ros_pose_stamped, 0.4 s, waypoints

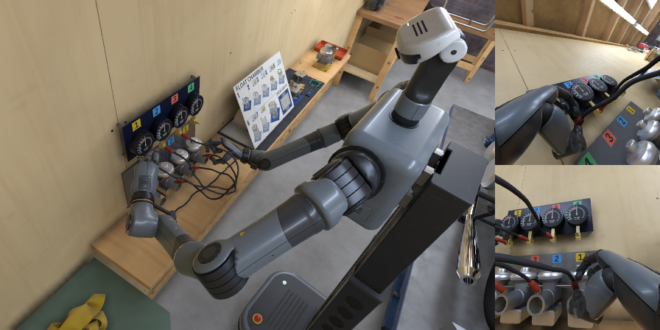R 606 19 104, 54 74 -40, 71 -14 69, 6, tips 17 30 107, 25 63 109, 6 43 71, -13 40 64. L 620 279 244, 71 -57 -41, -22 38 -90, 7, tips 17 -29 107, 25 -62 109, 6 -44 67, -13 -42 59. Base. Camera 10 736 1039, 35 -60 -72, -78 -61 14
right_pose: {position: {x: 0.6060, y: 0.0191, z: 0.1045}, orientation: {x: -0.518, y: -0.657, z: -0.548, w: 0.024}}
right_gripper: {position: 0.0063}
right_thumb: {thumb_x: 0.0171, thumb_y: 0.0301, thumb_z: 0.1073}
right_index: {index_x: 0.0254, index_y: 0.0629, index_z: 0.1093}
right_middle: {middle_x: 0.0056, middle_y: 0.0428, middle_z: 0.0711}
right_ring: {ring_x: -0.0132, ring_y: 0.0402, ring_z: 0.0640}
left_pose: {position: {x: 0.6197, y: 0.2789, z: 0.2436}, orientation: {x: -0.300, y: 0.786, z: -0.467, w: 0.273}}
left_gripper: {position: 0.0075}
left_thumb: {thumb_x: 0.0170, thumb_y: -0.0287, thumb_z: 0.1075}
left_index: {index_x: 0.0253, index_y: -0.0619, index_z: 0.1086}
left_middle: {middle_x: 0.0056, middle_y: -0.0436, middle_z: 0.0669}
left_ring: {ring_x: -0.0134, ring_y: -0.0420, ring_z: 0.0591}
base: {forward: 0.0000, left: 0.0000, turn_left: 0.000}

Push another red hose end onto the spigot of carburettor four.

right_pose: {position: {x: 0.5810, y: -0.0293, z: 0.1163}, orientation: {x: -0.521, y: -0.661, z: -0.538, w: -0.051}}
right_gripper: {position: 0.0065}
right_thumb: {thumb_x: 0.0173, thumb_y: 0.0302, thumb_z: 0.1073}
right_index: {index_x: 0.0250, index_y: 0.0623, index_z: 0.1093}
right_middle: {middle_x: 0.0056, middle_y: 0.0439, middle_z: 0.0745}
right_ring: {ring_x: -0.0132, ring_y: 0.0403, ring_z: 0.0669}
left_pose: {position: {x: 0.5835, y: 0.3110, z: 0.2468}, orientation: {x: -0.334, y: 0.780, z: -0.420, w: 0.322}}
left_gripper: {position: 0.0072}
left_thumb: {thumb_x: 0.0167, thumb_y: -0.0291, thumb_z: 0.1072}
left_index: {index_x: 0.0249, index_y: -0.0616, index_z: 0.1086}
left_middle: {middle_x: 0.0056, middle_y: -0.0433, middle_z: 0.0747}
left_ring: {ring_x: -0.0134, ring_y: -0.0408, ring_z: 0.0658}
base: {forward: 0.0002, left: 0.0000, turn_left: 0.000}
